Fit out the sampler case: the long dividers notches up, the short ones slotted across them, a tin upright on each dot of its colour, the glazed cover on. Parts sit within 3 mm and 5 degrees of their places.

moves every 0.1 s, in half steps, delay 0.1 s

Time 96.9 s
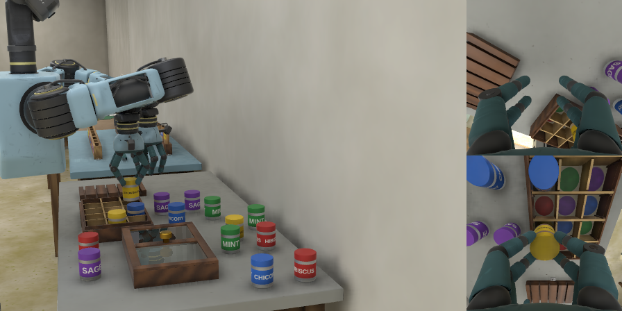C511 R426600666500600500404500473025t519481630i519522630m481522630r481480630e463526602 L434600710500600500572500430042t519530631i519471631m481471631r481529631e364529737

R499550497
R499540497e499518506
R499526497502500501500e497506505
Re499502502
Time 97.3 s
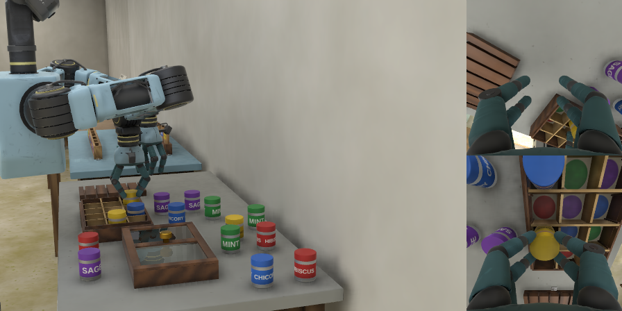C511 R426608666500600500404500473025t519481630i519522630m481522630r481480630e463530604 L434600710500600500572500430042t519530631i519471631m481471631r481529631e364529737

hold
hold
hold
Rt499508498i500486496m500486496r500513496
Rt500503500i500495499m500495499r500505499
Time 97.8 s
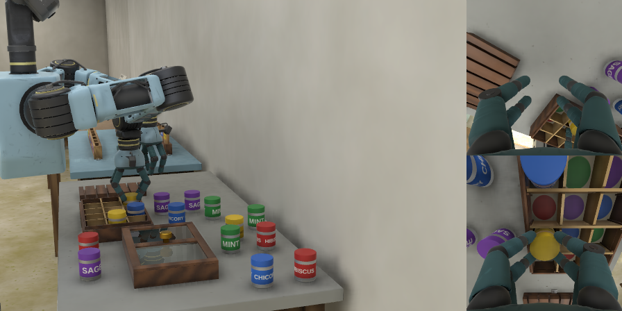C511 R426610666500600500404500473025t520481630i519522630m481522630r481480630e463530604 L434600710500600500572500430042t519530631i519471631m481471631r481529631e364529737

R499498497t500499500i500501500m500501500r500499500
R499492497t500497500i500503500m500503500r500497500
R503468495t500495500i500505500m500505500r500496500
R513444489500502500500t499492500i500507500m500507500r500493500
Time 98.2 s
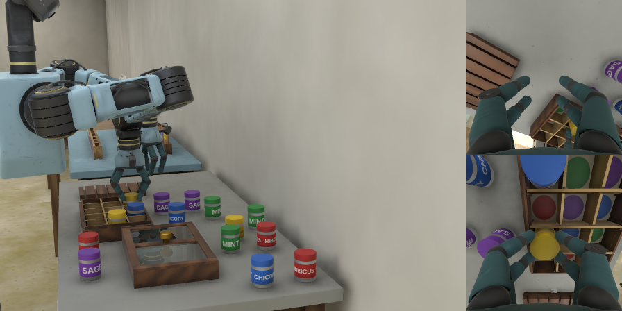C511 R426609666500600500404500472030t520478631i519524631m481524631r481477631e463530604 L434600710500600500572500430042t519530631i519471631m481471631r481529631e364529737

R543440467t499493500i500505500
R576450441498504499500t499496500i500502500m500502500r500496500
R602470422500506500500e543478393
R616484413500506500500
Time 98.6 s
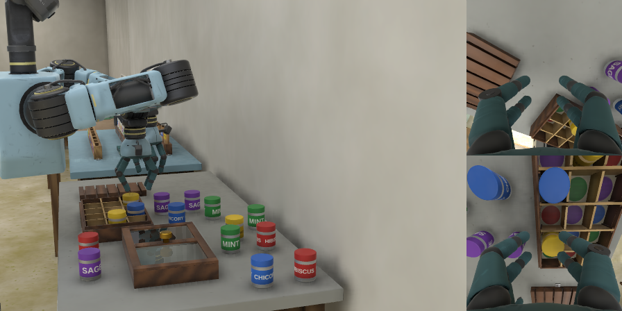C511 R433601661500600500403500474042t519471631i519529631m481529631r481471631e466526597 L434600710500600500572500430042t519530631i519471631m481471631r481529631e364529737

R621494409500506500500
R622498407498506499500
R622500407498508499500e516502383
R622500407498508499500e508502390
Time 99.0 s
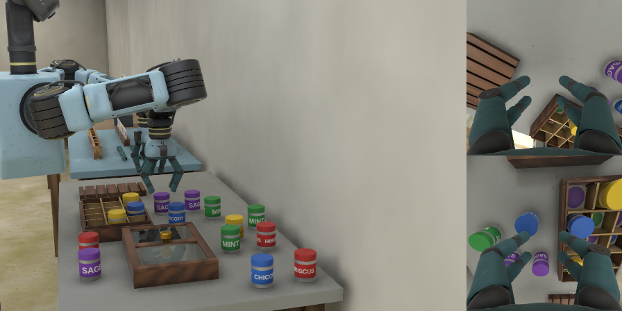C511 R453599647500600501403500477042t519471631i519529631m481529631r481471631e472525578 L434600710500600500572500430042t519530631i519471631m481471631r481529631e364529737

R622500407498508499500e500502395
R622500407498506499500
R623500405498506499500
R624500406498506499500
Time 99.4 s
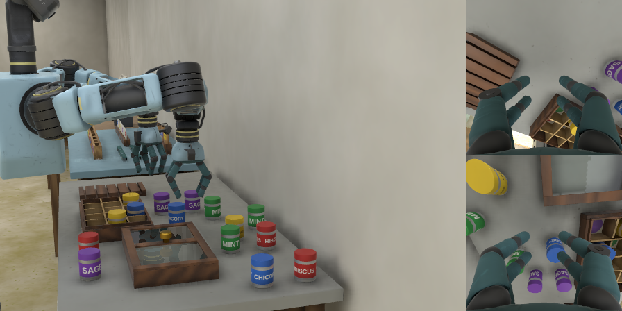C511 R469599635499600501402500481042t518471631i519529631m481529631r481471631e473526560 L434600709500600500572500430042t519530631i519471631m481471631r481529631e364529737

R624502406498506499500
R623502408498506499500e485508439
R622502407499508497500
R622500407499508497500
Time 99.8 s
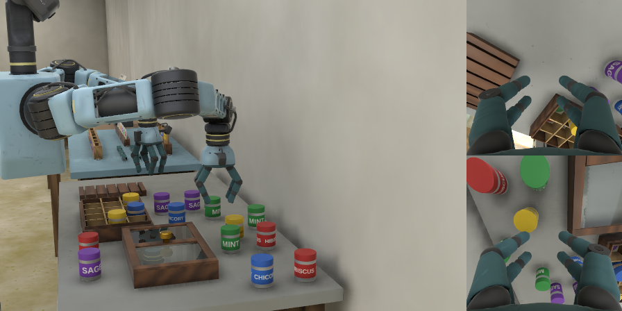C511 R489599620499600501401499484042t519471631i519529631m481529631r481471631e471528548 L434600709500600500572500430042t519530631i519471631m481471631r481529631e364529737

R622504407
R617512411498506499500
R598528426498506499500
R572538444
